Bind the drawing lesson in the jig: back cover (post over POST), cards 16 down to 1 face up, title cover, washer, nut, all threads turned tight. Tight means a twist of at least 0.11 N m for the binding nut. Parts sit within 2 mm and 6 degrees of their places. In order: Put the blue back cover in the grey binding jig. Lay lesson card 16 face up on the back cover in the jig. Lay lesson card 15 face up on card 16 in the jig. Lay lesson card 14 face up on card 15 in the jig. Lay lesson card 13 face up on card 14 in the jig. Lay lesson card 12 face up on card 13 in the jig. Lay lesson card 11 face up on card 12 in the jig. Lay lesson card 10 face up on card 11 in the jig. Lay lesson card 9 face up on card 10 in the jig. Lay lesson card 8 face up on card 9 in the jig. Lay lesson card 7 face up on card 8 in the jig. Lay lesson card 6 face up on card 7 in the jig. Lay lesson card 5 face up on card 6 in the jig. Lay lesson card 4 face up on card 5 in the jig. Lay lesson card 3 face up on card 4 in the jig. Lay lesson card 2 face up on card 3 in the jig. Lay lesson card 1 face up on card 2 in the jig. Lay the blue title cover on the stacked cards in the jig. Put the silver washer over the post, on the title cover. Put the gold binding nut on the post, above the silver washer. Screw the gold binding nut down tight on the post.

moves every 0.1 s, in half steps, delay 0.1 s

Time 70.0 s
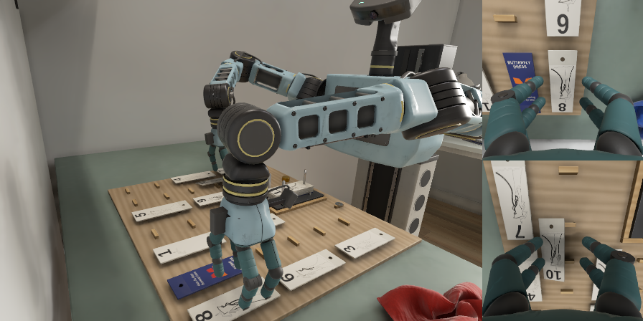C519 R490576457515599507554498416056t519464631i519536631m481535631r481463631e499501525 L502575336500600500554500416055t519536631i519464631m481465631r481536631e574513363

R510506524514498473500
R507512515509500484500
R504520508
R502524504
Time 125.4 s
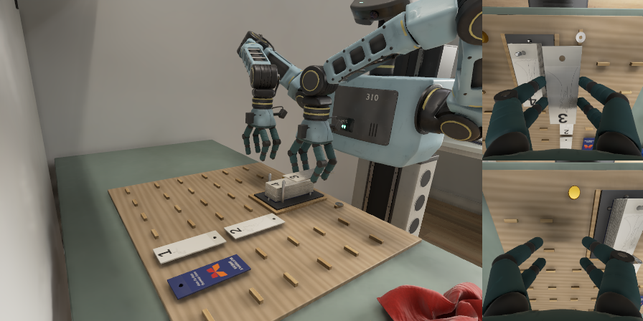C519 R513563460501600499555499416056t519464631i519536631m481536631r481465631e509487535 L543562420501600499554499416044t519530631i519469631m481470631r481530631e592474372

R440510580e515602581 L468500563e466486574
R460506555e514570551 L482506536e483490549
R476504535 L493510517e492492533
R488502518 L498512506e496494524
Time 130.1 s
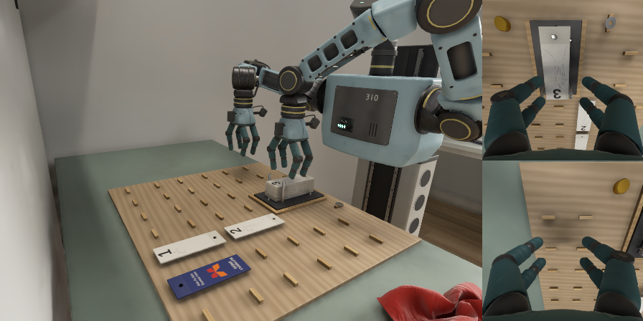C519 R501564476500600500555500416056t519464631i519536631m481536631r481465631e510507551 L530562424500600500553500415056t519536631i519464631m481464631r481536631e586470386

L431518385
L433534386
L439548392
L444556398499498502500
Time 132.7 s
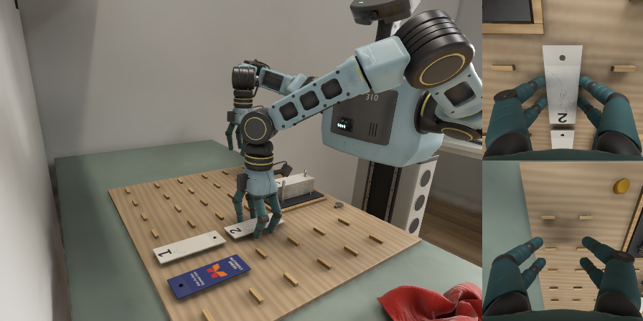C519 R501564476500600500555500416056t519464631i519536631m481536631r481465631e511507551 L510584391500600500554500416045t519530631i519469631m481469631r481530631e575492372

L503472502i500508499r500493499
L511444512
L521418526i500507499
L535400551
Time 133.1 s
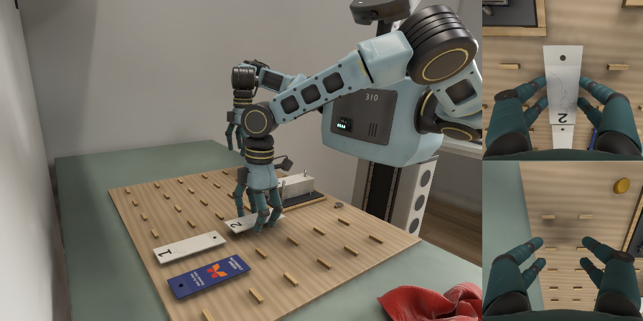C519 R501565476500600500555500416056t519464631i519536631m481536631r481465631e511507551 L510579392500600500554500416044t519530631i519470631m481470631r481530631e576491372

L548396572
L563418595
L574444612
L581470622
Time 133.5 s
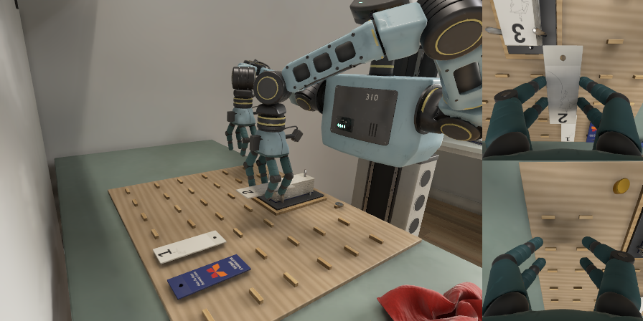C519 R501564476500600500555500416056t519464631i519536631m481536631r481465631e511507551 L517564403499600500554500416044t519530631i519470631m481470631r481530631e582481374

L584486628
L580496623
L575500613
L561500588e505472552
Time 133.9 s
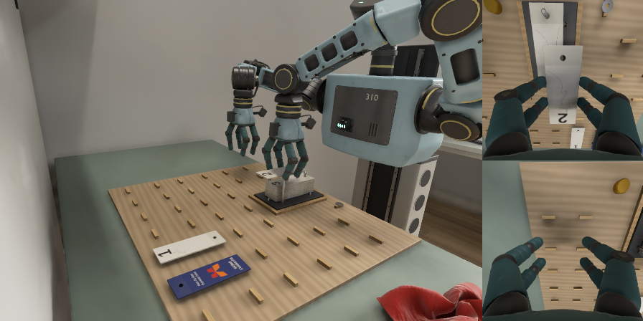C519 R501564476500600500555500416056t519464631i519536631m481536631r481465631e510507551 L529562422499600499554500416044t519530631i519470631m481470631r481530631e585473381

L544502562e508474549
L528506537
L515510517
L507512507
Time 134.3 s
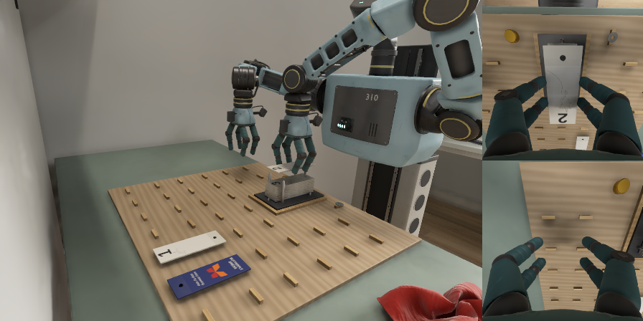C519 R501564476500600500555500416056t519464631i519536631m481536631r481465631e510507551 L535562432500600500555500416044t519530631i519470631m481470631r481530631e586469389

L503512502
hold
hold
hold
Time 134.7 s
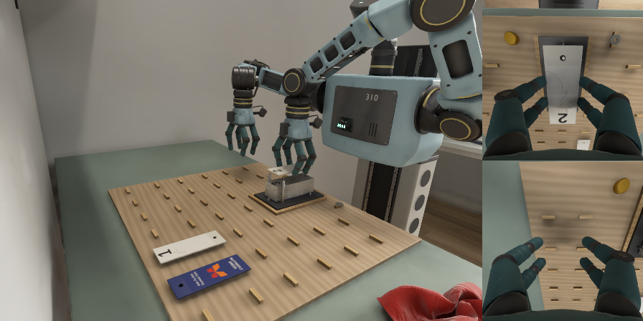C519 R501565476500600500555500416056t519464631i519536631m481536631r481465631e510507551 L536564433500600500555500416044t519530631i519470631m481470631r481530631e585469390

hold
L501502496
L499504494
L498510496
L499514497
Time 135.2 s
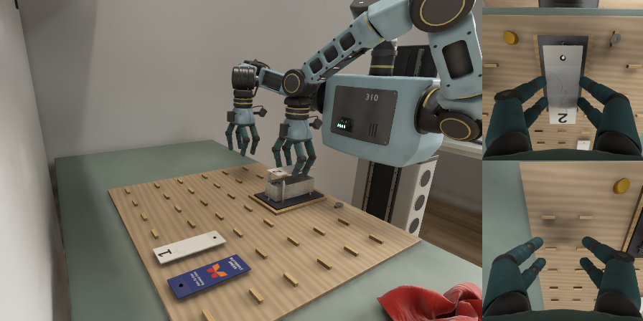C519 R501564476500600500555500416056t519464631i519536631m481536631r481465631e510507551 L535565432500600500554500416044t519530631i519470631m481470631r481530631e585469390

L501518498
L503520499
hold
hold
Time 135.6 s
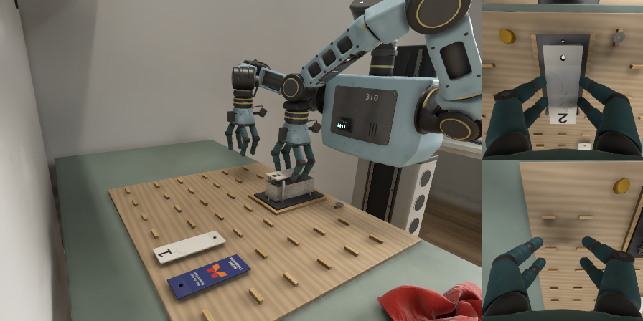C519 R501564476500600500555500416056t519464631i519536631m481536631r481465631e510507551 L535567432500600500554500416044t519530631i519470631m481470631r481530631e584470390

hold
hold
L503500499
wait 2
L503504499500502500500
L503510499
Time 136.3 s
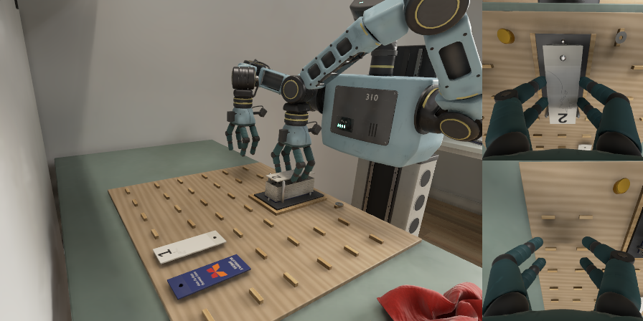C519 R501564476500600500555500416056t519464631i519536631m481536631r481465631e510507551 L535568432500600500554500416044t519530631i519470631m481470631r481530631e583470390

L503516499
L503516499i500505499m500505499r500494499
L503514499t500499500i500502500m500502500r500498500
Lt500501500i500499500m500499500r500501500
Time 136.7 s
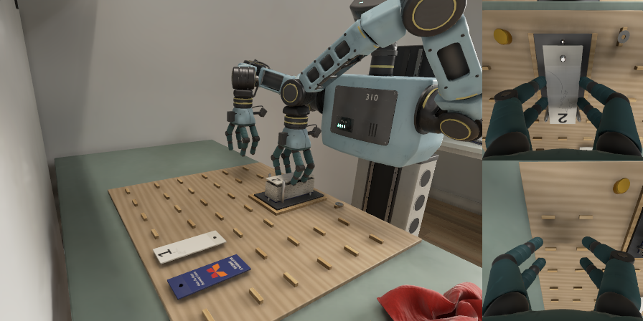C519 R501565476500600500555500416056t519464631i519536631m481536631r481465631e510507551 L535570432500600500554500416044t519530631i519470631m481470631r481530631e582471391

Lt500503500i500497500m500497500r500503500
Lt500505500i500495500m500496500r500505500
L501490498i500496500m500496500r500504500
L499476497
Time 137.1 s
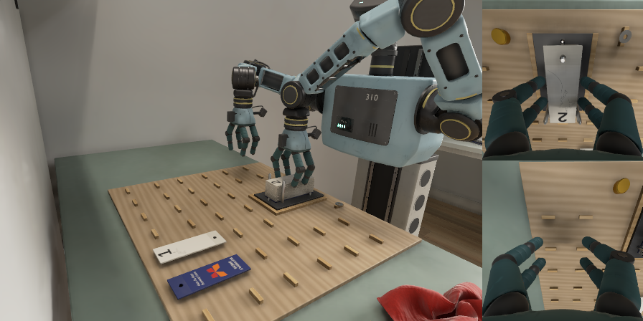C519 R501564476500600500555500416056t519464631i519536631m481536631r481465631e510507551 L535571432500600500554500416052t519534631i519466631m481467631r481534631e582471391

L494454488m500498500
L481442475i500499500
L458450449
L434468423
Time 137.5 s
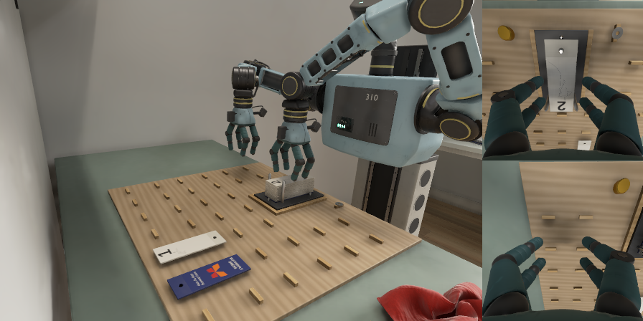C519 R501564476500600500555500416056t519464631i519536631m481536631r481465631e510507551 L533565430500600500554500416055t519536631i519465631m481465631r481535631e584470389

L419488403
L411502393
L410512391500498500500
L410522391
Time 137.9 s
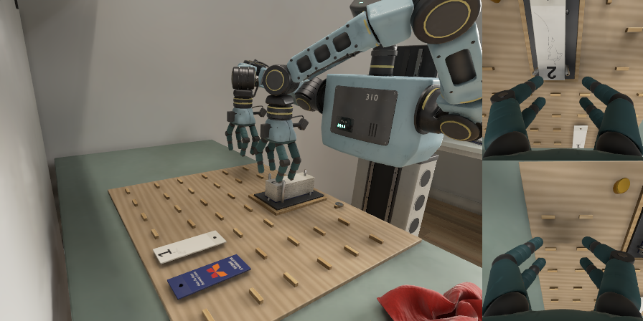C519 R501565476500600500555500416056t519464631i519536631m481536631r481465631e510507551 L521563416501600501554500416055t519536631i519464631m481465631r481535631e582474383

L410528391
L410534391
L410534391e451592473
L410536394499500502500e448608476
